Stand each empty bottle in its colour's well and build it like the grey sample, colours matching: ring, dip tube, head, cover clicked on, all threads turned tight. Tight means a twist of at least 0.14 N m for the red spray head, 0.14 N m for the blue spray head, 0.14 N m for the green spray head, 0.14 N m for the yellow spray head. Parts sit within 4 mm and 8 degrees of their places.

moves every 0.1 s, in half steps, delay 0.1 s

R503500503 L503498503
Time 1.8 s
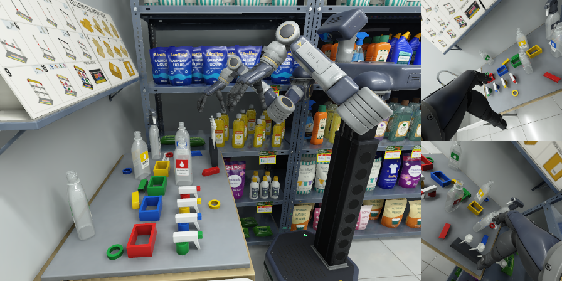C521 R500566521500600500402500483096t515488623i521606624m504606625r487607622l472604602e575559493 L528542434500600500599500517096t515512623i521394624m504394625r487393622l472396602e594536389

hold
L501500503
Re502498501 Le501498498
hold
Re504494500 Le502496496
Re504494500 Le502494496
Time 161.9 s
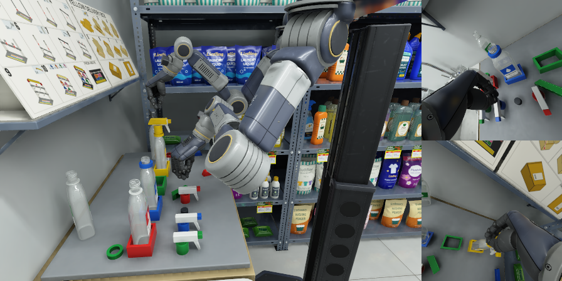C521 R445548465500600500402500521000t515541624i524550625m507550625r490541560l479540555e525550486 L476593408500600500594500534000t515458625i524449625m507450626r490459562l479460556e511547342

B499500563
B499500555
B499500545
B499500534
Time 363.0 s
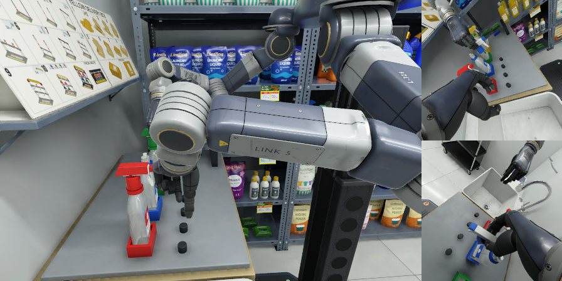C521 R462567417497599512513512402015t515532624i524562625m507562625r490542556l478541551e503539491 L485571344500600500529500404038t515480624i523427625m506427625r490459566l479461560e563530303

R429472517497498501500
R444490513
R462502508
R482504505500500500500
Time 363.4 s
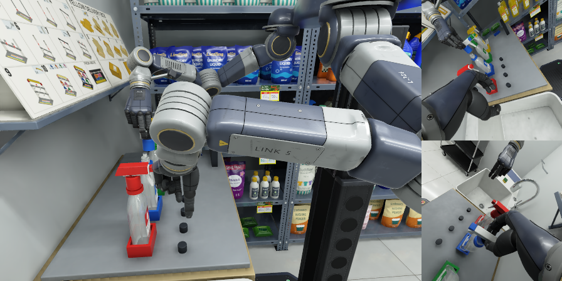C521 R446560421497600509514509401015t515532624i524562625m507562625r490543556l478542551e497530488 L485571344500600500529500404038t515480624i523427625m506427625r490459566l479461560e563530303

hold
hold
Rm499494497
R503502503497500501500
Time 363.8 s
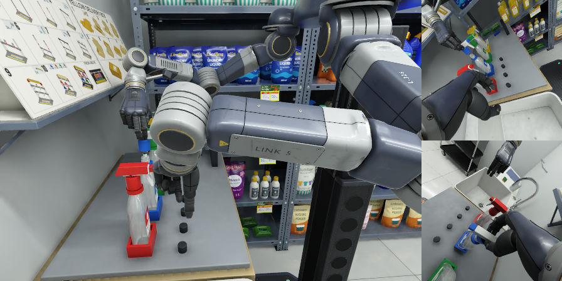C521 R443561421497600509514509401015t515532624i524562625m507562625r490543556l478542551e496528487 L485571344500600500529500404038t515480624i523427625m506427625r490459566l479461560e563530303

R501516507491500501500
R500530511486500498500
R501530509
R502520505
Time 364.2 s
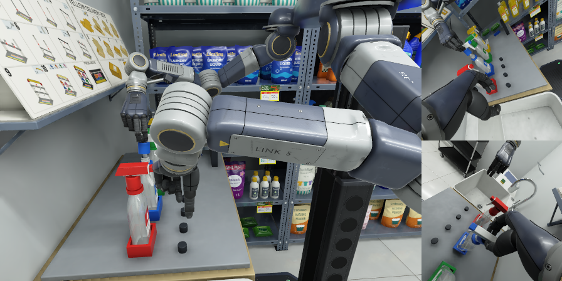C521 R443564422498600503514504401014t515532624i524562625m506561625r490543556l478542551e498532488 L485571344500600500529500404038t515480624i523427625m506427625r490459566l479461560e563530303

R504510500
R505504493
R504504491506500501500
R504504491513500501500
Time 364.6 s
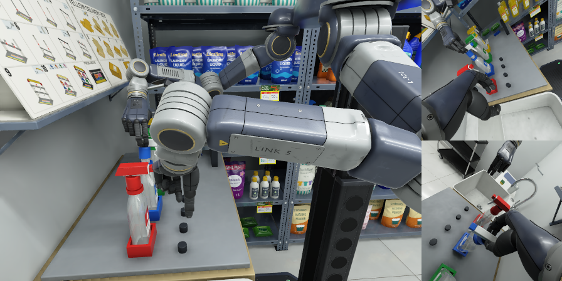C521 R443568422498600502514502401015t515532624i524562625m506561625r490543556l478542551e499533488 L485571344500600500529500404038t515480624i523427625m506427625r490459566l479461560e563530303

R503504488521500502500e484474482
R503504488525500502500
R504502491521500502500
R504504495513500501500
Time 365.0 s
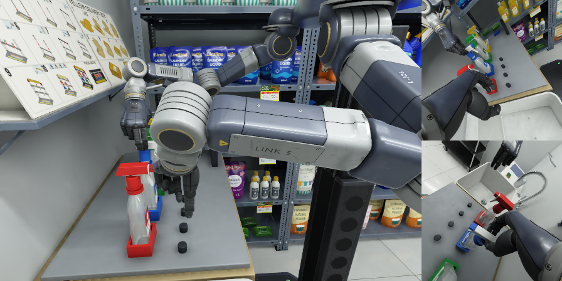C521 R443569419497599516515517402014t515532624i524562625m506561624r490543556l478542551e496529484 L485571344500600500529500404038t515480624i523427625m506427625r490459566l479461560e563530303

R503502499506500501500
hold
hold
hold
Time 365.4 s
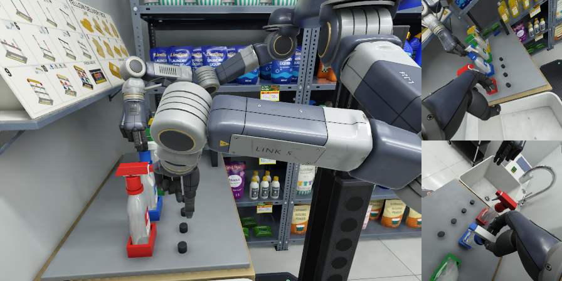C521 R443569418497597523514523404014t515532624i524561625m506561624r490543556l478542551e494527481 L485571344500600500529500404038t515480624i523427625m506427625r490459566l479461560e563530303

R501502503500524500500t502513496i499493498m500494498
R499502502500552500500t503522492i498488496m500490496l501500501
R498502504499578502500t504527490i498487496m499488495
R498502506499598502500m499488495
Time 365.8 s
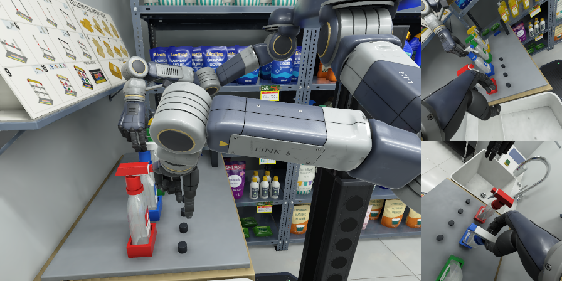C521 R443569418501597523497523403014t515532624i524561625m506561624r490543556l478542551e496529483 L485571344500600500529500404038t515480624i523427625m506427625r490459566l479461560e563530303

R498502506500606500500e517524516
R498502506500608500500t504527489i498487495
R498502506499608502500l500500499
R499502506499608502500
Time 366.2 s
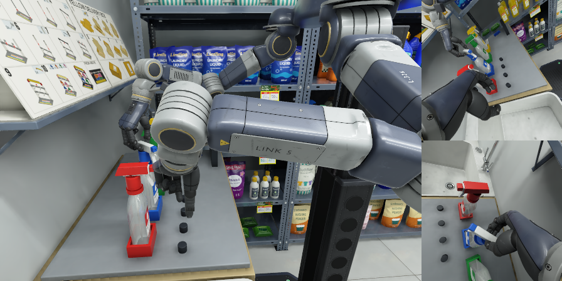C521 R443569419516597516431523432013t515532624i524560625m506561624r490543556l479542551e499535487 L485571344500600500529500404038t515480624i523427625m506427625r490459566l479461560e563530303

R499502506500608500500e499504471
R501502507500608500500
R501502507500608500500
R503502508500606500500e492494447
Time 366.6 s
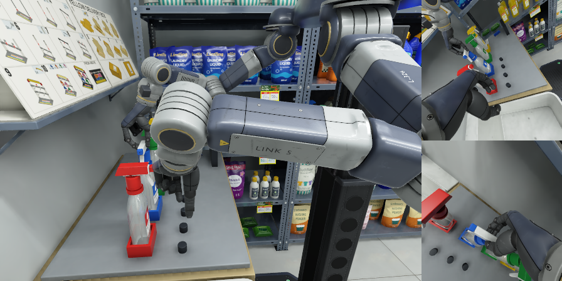C521 R442570419522597499403522503013t515532624i524560625m506561624r490543556l478542551e500537481 L485571344500600500529500404038t515480624i523427625m506427625r490459566l479461560e563530303

R504502506500598500500
R504502506500582500500
R505502504501548498500
R505502504501518498500
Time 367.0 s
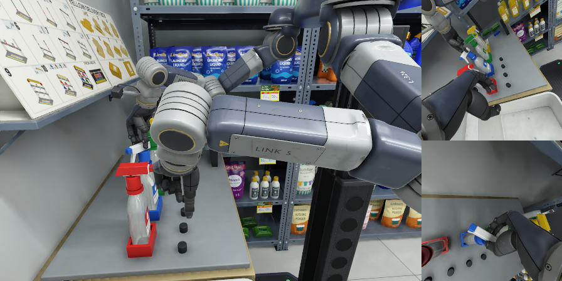C521 R442570419516597484428522565013t515532624i524560625m506561624r490543556l478542551e499535471 L485571344500600500529500404038t515480624i523427625m506427625r490459566l479461560e563530303

hold
R503502503500500500500
Rt503520493i498490497m500491496
Rt501507498i499497499m500497499
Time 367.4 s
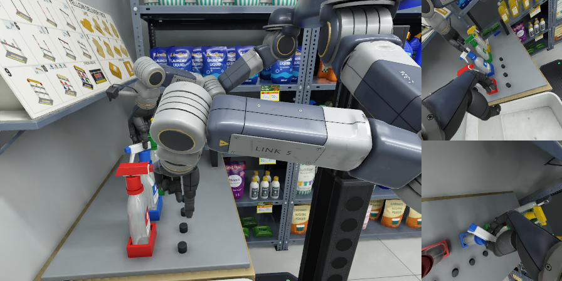C521 R442570420515598484433522571013t515532624i524560625m506561624r490543556l478542551e499535469 L485571344500600500529500404038t515480624i523427625m506427625r490459566l479461560e563530303

R504500502t500499500i500501500m500501500
R504498502t500498500i500502500m500502500
R501494503t500497500i500503500m500503500
R501480503t500497500i500504500m500504500
R503468503500496500500t500491500i500510500m500510500r500500503l500499503
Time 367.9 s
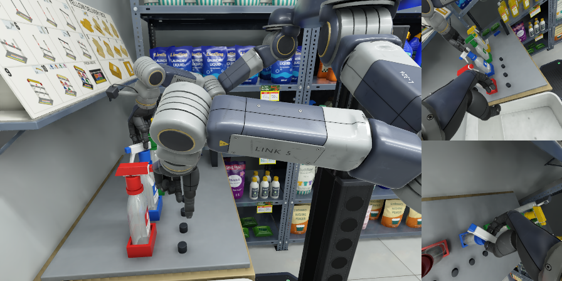C521 R442569419515597484433522571019t515529624i524563625m506563625r490543556l478542551e499535469 L485571344500600500529500404038t515480624i523427625m506427625r490459566l479461560e563530303

R504466502500476500500m500508500r500499504e490484513
R502470501500452500500m500505501r500498507l501498506e491488527
R500482500500426500500m500502501l500499503e496496540
R501494498500408500500r500500503e502504546
